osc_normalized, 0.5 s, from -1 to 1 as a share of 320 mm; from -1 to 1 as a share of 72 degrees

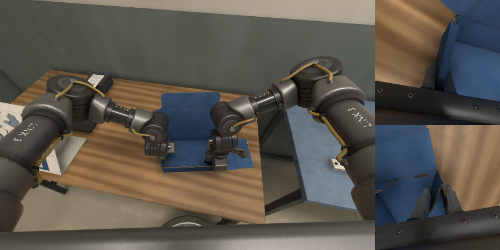R 386 -122 54, 0 0 -100, -100 -4 0, 30. L 475 96 25, 40 1 -92, 3 -100 0, 9. Base. Head -2 53. Camera 123 -2 694, 60 -2 -80, -3 -100 0

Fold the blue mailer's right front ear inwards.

[-0.001, -0.001, -0.001, 0.000, 0.000, 0.003, 1.00, -0.004, 0.000, -0.006, 0.000, 0.000, 0.000, 0.85, 0.000, 0.000, 0.000, 0.000, 0.000]
